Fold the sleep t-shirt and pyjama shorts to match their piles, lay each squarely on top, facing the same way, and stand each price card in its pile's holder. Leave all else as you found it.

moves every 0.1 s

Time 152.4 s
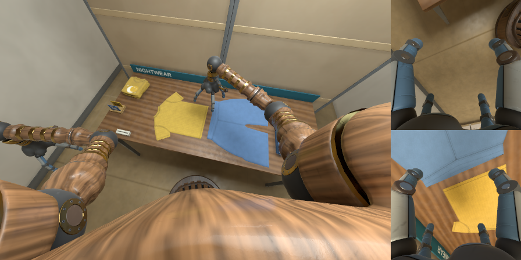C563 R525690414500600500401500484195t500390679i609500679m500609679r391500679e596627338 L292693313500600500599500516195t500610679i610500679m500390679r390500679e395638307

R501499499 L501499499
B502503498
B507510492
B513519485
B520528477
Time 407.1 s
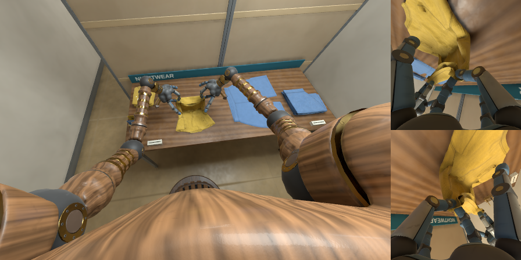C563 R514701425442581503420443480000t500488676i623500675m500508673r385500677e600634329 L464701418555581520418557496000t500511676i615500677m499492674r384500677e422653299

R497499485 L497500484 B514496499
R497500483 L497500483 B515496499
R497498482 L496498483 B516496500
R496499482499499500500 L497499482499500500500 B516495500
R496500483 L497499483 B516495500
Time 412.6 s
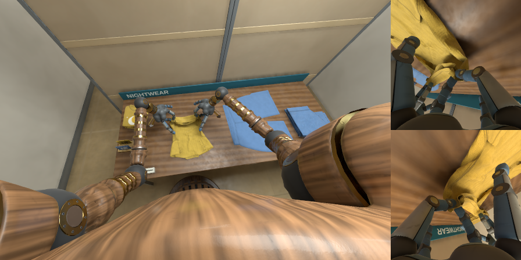C563 R503718395448585495416447484000t500488676i623500675m500507673r385500677e600649311 L453718387551585512416552489000t500511676i615500677m499492674r384500677e425667272

R494519530498500495500 L495520530496500504500
R494517529498500494500 L495517529497499505500
R495515527498501494500 L495514527496499505500
R496511525498501494500e474479535 L495511524495500505500
R496508522497500494500e472478535 L496508522495500505500
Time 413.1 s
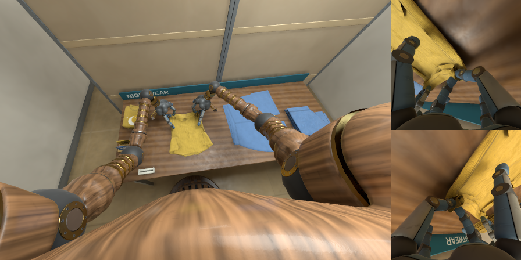C563 R501728410457590489411456487000t500488676i623500675m500507673r385500677e587640330 L451728402544590503412544485000t500511676i615500677m499492674r384500677e421657293

R496505519497500494500 L497505518495499505500
R496504514498500494500 L498503515496500504500
R497502511498500495500 L498502512497500503500
R498501509499500497500 L498502509498500503500
R499500504500500498500 L499500504499500502500
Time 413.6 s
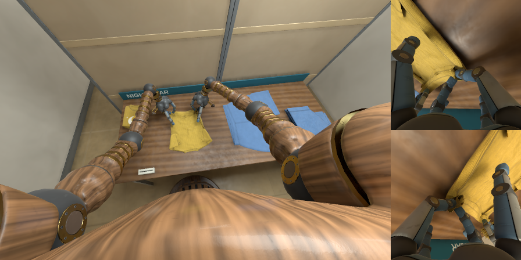C563 R499730417464592484408462489000t500488676i623500675m500507673r385500677e574631341 L450730409539592496409538482000t500511676i615500677m499492674r384500677e422646308

hold
L500499498
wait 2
R500499499
hold
R501499499
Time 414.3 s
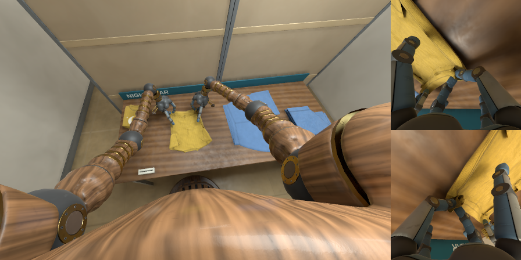C563 R499730417465592485408463489000t500488676i623500675m500507673r385500677e574631342 L450730409539592496409537482000t500511676i615500677m499492674r384500677e422646308

hold
hold
hold
hold
R500498498500500499500t500521485m500473479 L500499498500500501500t500480486m501527480
R500498498500500498500t500520486m500474480 L500499499500500502500t500483488m501522484
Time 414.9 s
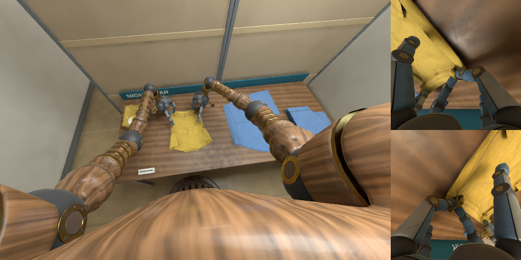C563 R500730417466593484407464489000t500488676i623500675m500507673r385500677e574631342 L450730409538593496409536481000t500511676i615500677m499492674r384500677e422646308

Rt500519487i506500497m500475482r499500500 Lt500485490m501520486
R500499499501500498500t500514491m500483488r492500496 L500498499500500502500t500490493i508500497m501514491r492500496
R500499499501500498500t500501498i511500492m500499499r483500491 L499498498t500500499i521500489m501500500r481500489
R500498499501500497500t500491503i515500489m500513505r478500487 L499498498500501503500t500510502i523500486m501487504r477500486
R501498499501500497500t500492503m500514506r482500489 L499498499500501503500t500508502i517500489m501488505r481500487
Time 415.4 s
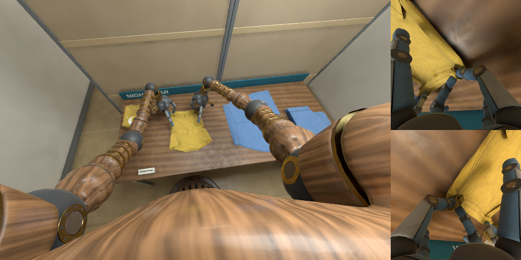C563 R500730418470594486406468488009t500484677i636500666m500512675r366500667e574630342 L449730409533594496407532482010t500516677i635500666m500487676r365500666e422646308

R501498499501499497500t500486503i512500490m500520506r487500490 L499498500500500503500t500513503i511500492m500483505r487500490
R502498500502499497500t500496501i508500493m500508502r490500492 L498498499500500504500t500504501i508500493m500493502r491500493
R503496500502500497500t500494500m500508500 L497496499501500504500t500507500i505500495m500492500
R505493501502500497500t500499500m500501500r496500497 L495494499502500504500t500501500i503500497m500498500
R507490501503500497500t500493500m500506500 L493490499502500503500t500507500i503500497m500493500
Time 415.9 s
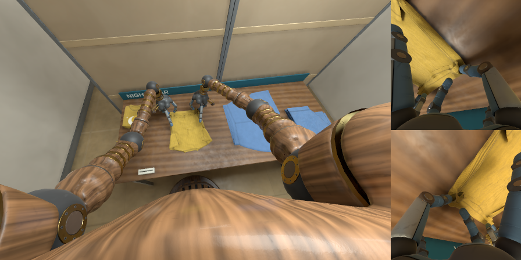C563 R502728419475596489404474487033t500474679i646500657m500527679r353500657e575630343 L447728410527596497405526483032t500526679i642500662m500474679r354500657e423647307

R508487501503500497500t500493500m500506500 L491487499502500503500t500507500i503500497m500493500
R509487501503500498500 L491487497502500502500i503500497
R508488500 L492488495502501501500i503500497
R508489499501500501500 L493489495i503500497
R507488499501500501500m500501500e508495501 L493489496501500500500i503500497
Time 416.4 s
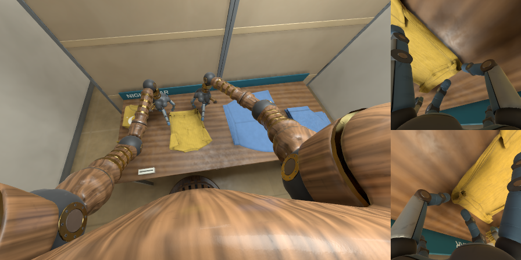C563 R507722419476597493404476486045t500467679i646500657m500532679r354500657e582629341 L443722409524597501404524484045t500533679i639500664m500468679r354500657e420650304

R507489498501500500500 L493489496i503500497
R507490498501500500500 L494490495501500500500i503500497
R506491497501500500500 L495491496i504500496
R505492497 L495492496501500500500
R504493497501500500500 L495493497i506500495
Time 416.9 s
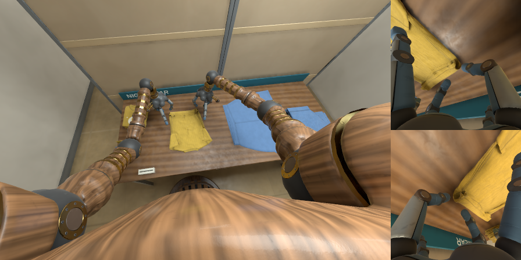C563 R510717419477597495404476485046t500467679i646500657m500533679r354500657e588628340 L440717407524597503404524484046t500533679i637500666m500468679r354500657e419651300

R503494497 L495494497501500500500
R503495497 L496494497
R503495497 L497496497i505500496
R503495497 L498496497i505500496
R502496498501500500500 L498496497i505500496
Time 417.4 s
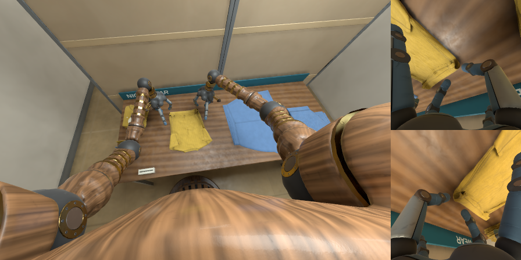C563 R512715418476597496404476485046t500467679i646500657m500533679r354500657e591628339 L438715406524597503404525485046t500533679i642500661m500468679r354500657e418652299

Li505500496
hold
hold
R501498494500499501500 L500498499501498500500i502500498
R501497489 L501497499501496500500t500501500m500499500
